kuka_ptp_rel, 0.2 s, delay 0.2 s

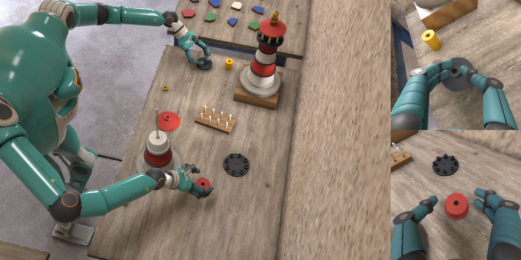R joints 73 50 -78 84 53 -23 121, 640 -88 71, 59 49 -64, 64 -77 0, 69, tips 0 -44 145, 12 43 147, -12 42 147. L joints 10 53 9 80 -100 47 -148, 515 525 34, 72 -22 -66, -49 -83 -26, 14, tips 0 16 144, 12 -13 145, -12 -18 147. Torso joints 468. Base. Camera 730 -881 1504, -9 57 -82, 97 22 4

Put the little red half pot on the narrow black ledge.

R: GRIP(70.0)
L: PTP_REL {A1 -0.94, A2 2.79, A3 0.93, A4 5.00, A5 0.53, A6 2.10, A7 3.71}
L: GRIP(0.0)
L: SET_thumb({thumb_x 0.0, thumb_y -1.0, thumb_z -0.8})
L: SET_index({index_x 0.0, index_y 1.8, index_z 0.0})
